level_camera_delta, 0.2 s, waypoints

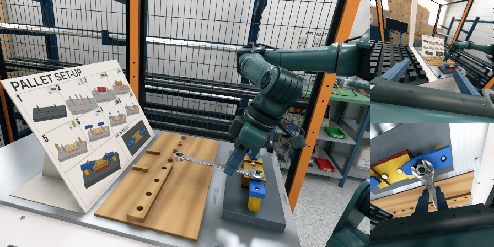R 128 281 467, -30 95 11, -32 1 -95, 18. L 369 89 -32, -72 7 70, 70 -3 72, 110. Base. Camera 376, 3 37 93, 100 -8 0

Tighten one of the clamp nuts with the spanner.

R504500509499517499492 L501500500 B500500500
